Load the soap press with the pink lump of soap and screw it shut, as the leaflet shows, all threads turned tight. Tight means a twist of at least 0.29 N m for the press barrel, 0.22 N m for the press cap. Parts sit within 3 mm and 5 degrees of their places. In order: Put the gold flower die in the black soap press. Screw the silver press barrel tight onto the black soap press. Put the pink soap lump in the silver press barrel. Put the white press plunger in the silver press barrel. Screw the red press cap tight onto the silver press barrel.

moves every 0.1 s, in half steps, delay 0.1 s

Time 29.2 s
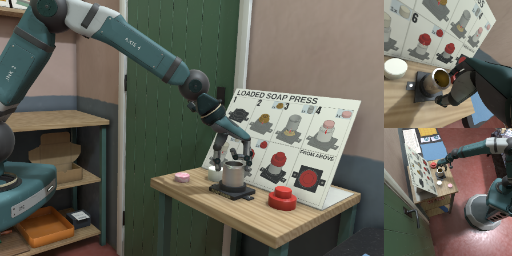C509 R531560461500600500599500510039t515511625i515585625m506544574e422470446

R532502546500492500500i500499500
R503500571500486500500
R480498578500486498500i500502500
R464498548500490498500t508512501
R457500503500498500500t504508500
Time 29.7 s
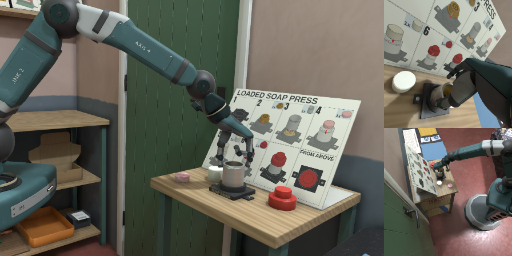C509 R532560474500600500598500519041t514508624i515583625m506544574e426473450

R469500456502508500500t501502500
R491500426500516500500t499499500
R518502424500516500500
R533500432500512500500i498488501
R527500459500508502500i499490500
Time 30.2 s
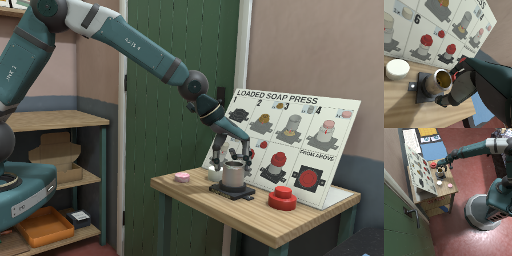C509 R530560461500600500599500510039t515511624i516586625m506544574e421470447

Ri499498500
Ri499501500
hold
R503500504
R515500526500494500500
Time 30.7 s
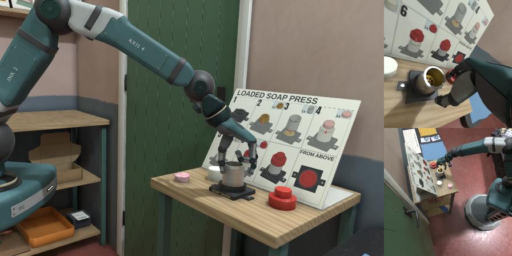C509 R533560458500600500600500508037t515511624i515583626m506544574e424471445

R523500553500490500500
R509500576500486498500
R483498583500484498500
R465498556500490498500t511510502
R456500511t507510501
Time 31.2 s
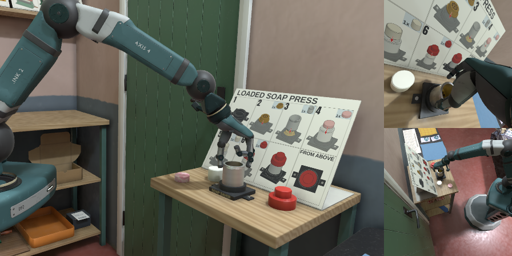C509 R533560474500600499598500519042t513506624i515583626m506544574e426473450

R467498458502508500500t501503500
R489500426502516500500t499500500
R518504422500516502500
R533502434500512502500i498489500
R521500491500502500500t500499500i499490500
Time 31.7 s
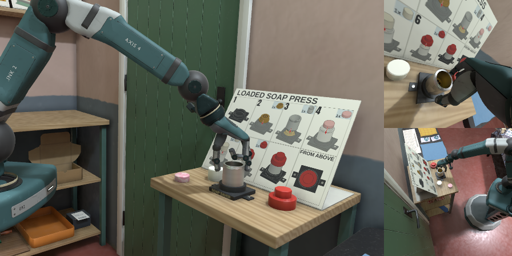C509 R530560461500600500599500511039t515511625i515586626m506544574e421470447

R504500547500492500500i500498500
R495498542500490500500i500501500
R498500516i500502500
hold
R500500502500500500500
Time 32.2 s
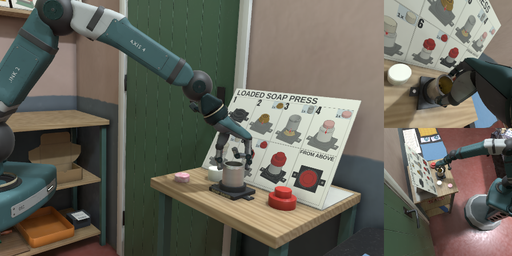C509 R531560467500600500599500514038t515510625i515583625m506544574e424471448

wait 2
R500498500t500503500i500495500
hold
Rt500504500i500500499
Rt500501500i500498500
Rt500505499i500493499m500500499
Rt500510498i501487499m500500497
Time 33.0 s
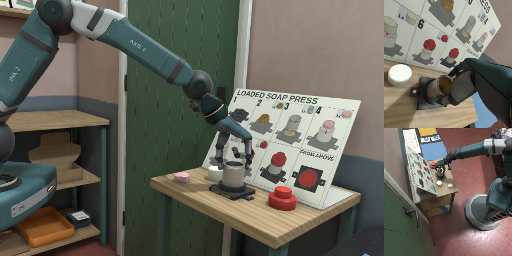C509 R531560467500600500599500514035t515512625i515581625m506544574e424471448

Rt501513499m500500501
Rt500500501i500501500m500500503
Rt500494500i500506500m500501505
Rt495495500i505505500m500501504
Rt487498500i513502500m500501503
Rt481504500i518496500m500501502
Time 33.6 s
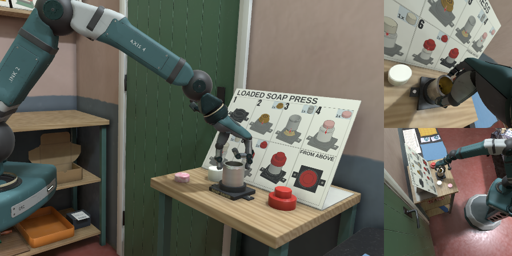C509 R531560467500600500599500514041t512509625i518585625m506545578e424471448

Rt482507499i517494500m500501502
Rt491509499i509492500
Rt501513501i500488500
Rt508516501i494485498m500500501
Rt512512502i493487498
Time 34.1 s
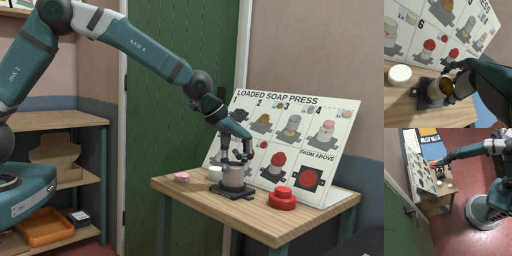C509 R531560467500600500599500514027t494518625i536575625m506546580e424471448

Ri493489498m500500501
Rt512510501i492489498
Rt514510500i491490498
Rt516510500i489490498
Rt518510499i489490498m500500501
Rt519511499i489490498
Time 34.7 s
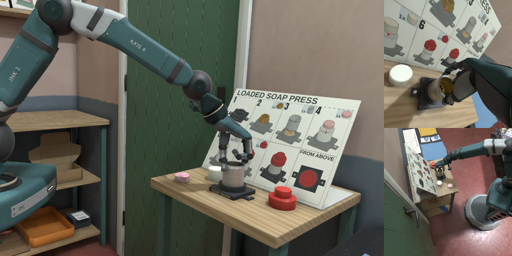C509 R531560468500600500599500515028t499517625i529576625m506546581e424471448

Rt519512498i490489498
Rt518514498i491488498
Rt510499500i492503500
Rt506496500i495505500
Rt505494500i497506500
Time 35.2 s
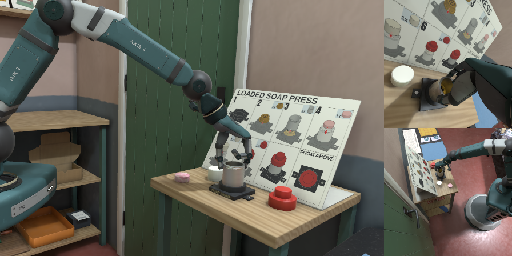C509 R531560469500600500599500516034t514513625i516580625m506546582e424471448

Rt499496500i501504500
Rt489498500i509502500
Rt480502500i518498500
Rt478506500i521494500
Rt486508499i515492499
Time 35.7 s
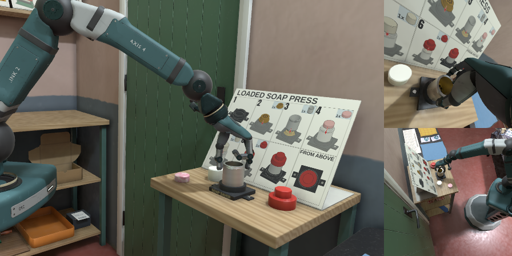C509 R531560467500600500599500514042t507508625i523585626m506546582e424471448

Rt496512500i504489499
Rt505516501i496486499
Rt509517501i493485498
Rt511512501i493489498
Rt512510501i493489498
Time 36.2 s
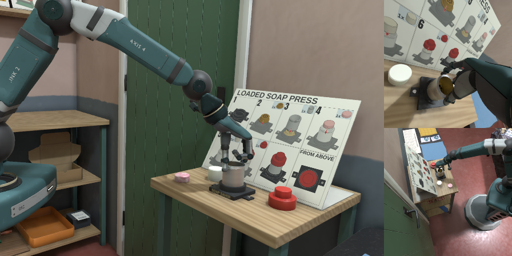C509 R531560467500600500599500514026t495519625i535574625m506546582e424471448

Rt513510500i491490498
Rt515510500i490491498
Rt517510499i489491498
Rt518511499i489490498
Rt518512498i489489498
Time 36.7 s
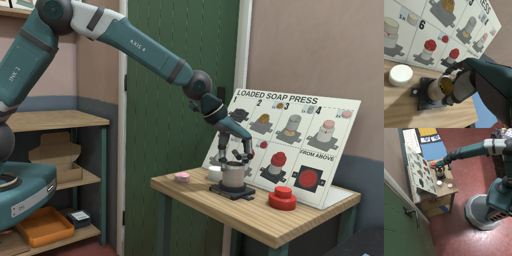C509 R531560468500600500599500515030t500516624i527577625m506546582e424471448

Rt518514499i491488499
Ri493488499
Rt509498500i494504500
Rt505494500i495507500
Rt503494500i497506500
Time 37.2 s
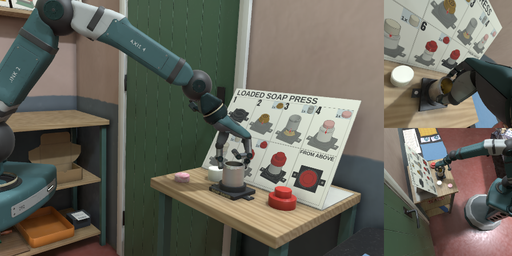C509 R531560469500600500599500515034t514513625i516580626m506546582e424471448

Rt494496500i506503500
Rt484500500i515499500
Rt478505500i521495500
Rt481508499i518493500
Rt492510499i509491499
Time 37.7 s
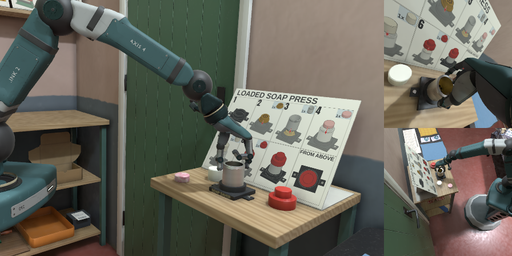C509 R531560467500600500599500514041t502509625i528584626m506546582e424471448

Rt502514501i498487499
Rt508517501i493485498
Rt511512502i493488498
Rt511511501i493489498
Rt513510501i492490498
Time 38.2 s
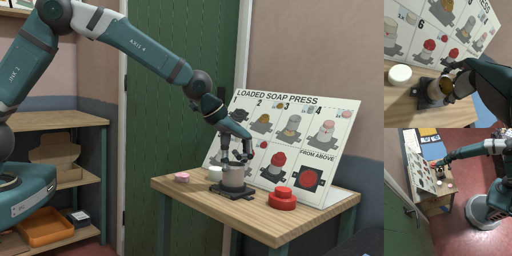C509 R531560467500600500599500514026t495519625i535575625m506546582e424471448

Rt515510500i491490498
Rt516510499i489491498
Rt517511499i489491498
Rt518512499i489490498
Rt518513499i490488498
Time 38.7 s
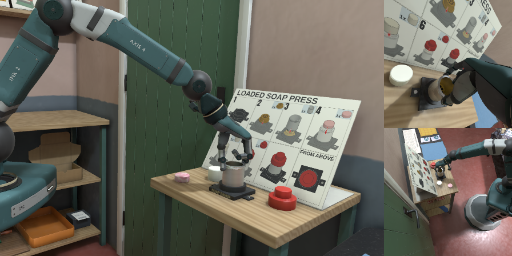C509 R531560468500600500599500515031t501516624i525578625m506546582e424471448

Rt517514498i492488498
Rt511498500i493503500
Rt506495500i495506500
Rt504494500i497506500
Rt497496500i502504500
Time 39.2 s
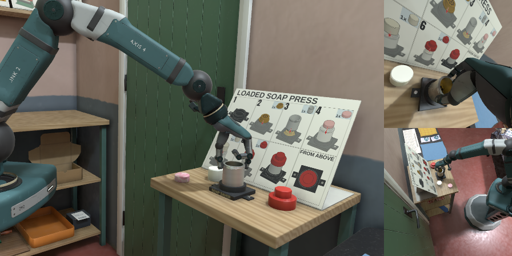C509 R531560468500600500599500515037t517512625i514583625m506546582e424471448

Rt487499500i511501500
Rt479503500i519497500
Rt479507499i520493500
Rt488509499i513492500
Rt498513500i502489499
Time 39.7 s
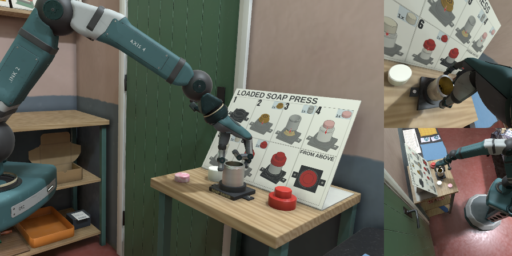C509 R531560467500600500599500514039t498510625i532583626m506546582e424471448

Rt506516501i495485498
Rt508516501i493485498
Rt511511501i493489498
Rt512510501i492490498
Rt514510500i491490498
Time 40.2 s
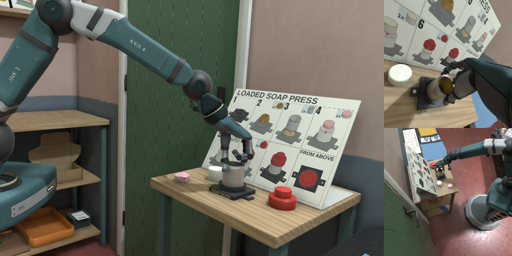C509 R531560467500600500599500514026t495519625i535575625m506546582e424471448

Rt515510500i490490498
Rt517511499i489491498
Rt517511499i488490498
Rt518512498i489489498
Rt518514498i491488498
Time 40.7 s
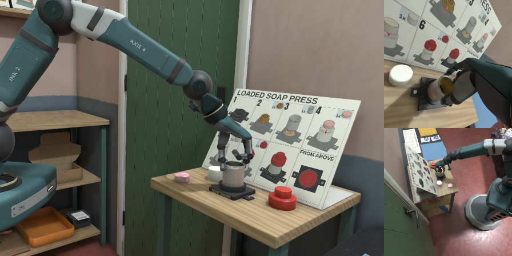C509 R531560468500600500599500515031t502515624i523578625m506546582e424471448

hold
Rt507497500i495504500
Rt505494500i496507500
Rt502494500i498506500
Rt492497500i507503500
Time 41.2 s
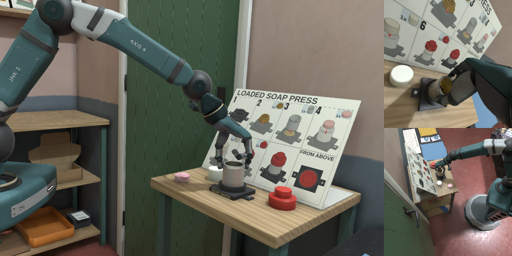C509 R531560468500600500599500515038t517511625i513583625m506546582e424471448

Rt483501500i517499500
Rt478506500i521494500
Rt483508499i516492500
Rt493510500i506490500
Rt504514501i498487499
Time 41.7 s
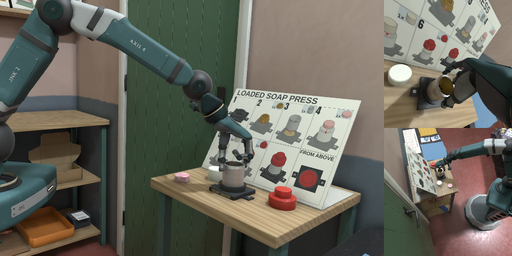C509 R531560467500600500599500514035t495513624i535581625m506546582e424471448

Rt508517501i493485498
Rt511512502
Rt512511501i493489498
Rt513510501i492490498
Rt515510500i490490498
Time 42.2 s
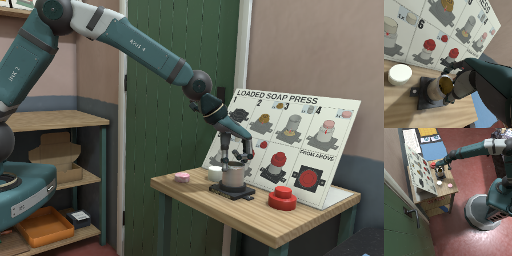C509 R531560467500600500599500514026t496519625i534575625m506546582e424471448

Rt516510499i489490498
Rt517511499i488490498
Rt518512498i489490498
Rt518513498i490488498
Rt517514498
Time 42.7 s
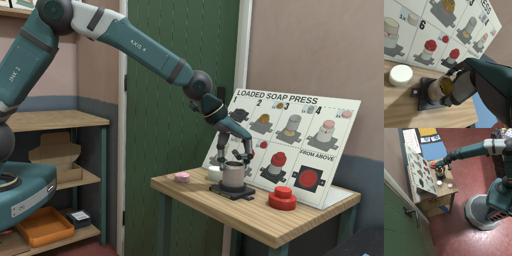C509 R531560468500600500599500515033t505514624i521579625m506546582e424471448

Rt508498500i493503500
Rt505495500i495506500
Rt503494500i496506499
Rt496496500i504504499
Rt486499500i514501500
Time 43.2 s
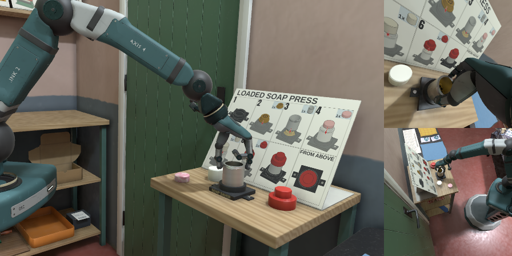C509 R531560467500600500599500515041t518509625i513585625m506546582e424471448

Rt479504500i521496500
Rt480507499i520493500
Rt489510500i510491500
Rt500513501i500488500
Rt508517501i494485498
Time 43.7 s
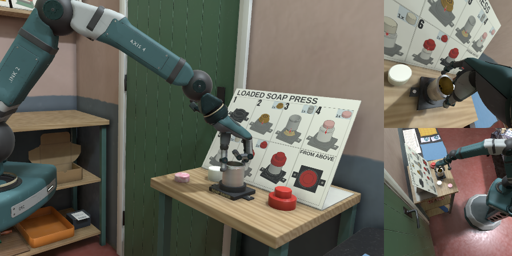C509 R531560467500600500599500514031t493515624i537578625m506546582e424471448

Rt512513502i493487498
Ri493489498
Rt512511501i493489498
Rt512510500i492490498
Rt513510500i491490498
